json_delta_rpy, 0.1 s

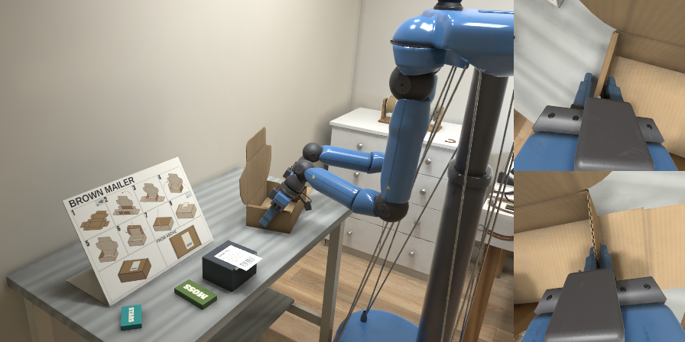R 513 -70 820, 46 6 -89, 11 -99 -1, 7. L 491 176 835, 49 29 -82, 22 -95 -21, 29. Base. Camera -22 1484 1590, 36 -85 -38, -92 -40 3

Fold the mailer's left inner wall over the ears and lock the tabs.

{"right": {"grip": 0.00}, "left": {"position": {"x": 0.0, "y": -0.3, "z": -1.2}, "grip": 0.27}}
